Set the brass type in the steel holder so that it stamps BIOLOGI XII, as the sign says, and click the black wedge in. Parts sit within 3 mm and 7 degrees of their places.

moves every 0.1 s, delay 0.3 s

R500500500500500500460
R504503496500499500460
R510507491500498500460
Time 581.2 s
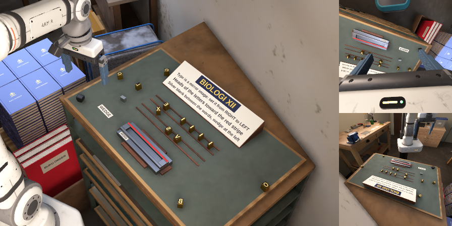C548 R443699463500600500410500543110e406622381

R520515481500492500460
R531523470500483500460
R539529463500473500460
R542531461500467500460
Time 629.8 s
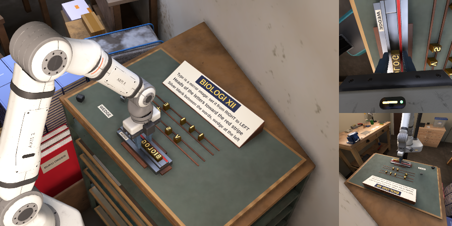C548 R480761453500600500576500565032e438632410

R558491514
R564500516
R566503516
R562505515
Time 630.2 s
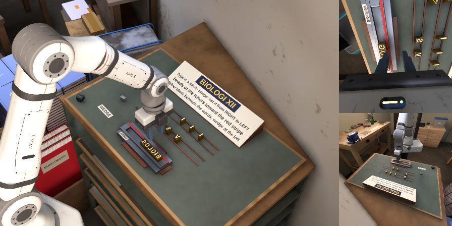C548 R493753456500600500576500565032e439632409

R555509513
R540512510
R521513505
R505509501
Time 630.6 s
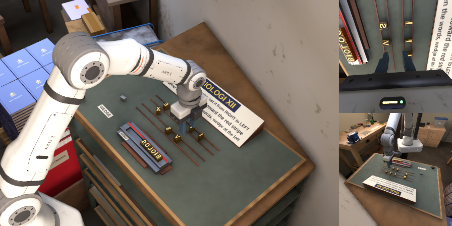C548 R518755462500600500576500565032e455642416

hold
hold
R500500500
hold
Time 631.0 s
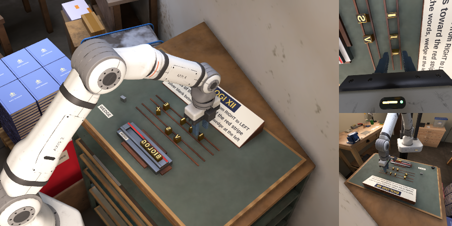C548 R526759464500600500576500565032e463650419

R500503500
R500507500
R500512500
R500515500
R500514500
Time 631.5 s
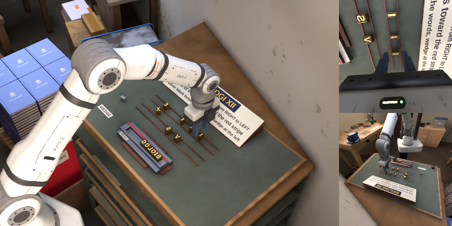C548 R526760464500600500576500565032e463650419

R500509501
R500505500
hold
hold
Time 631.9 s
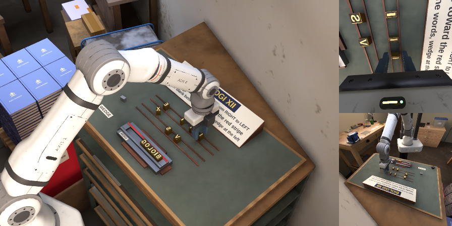C548 R526765464500600500576500565032e465652421

hold
R500499500500500500468
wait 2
R500500500
hold
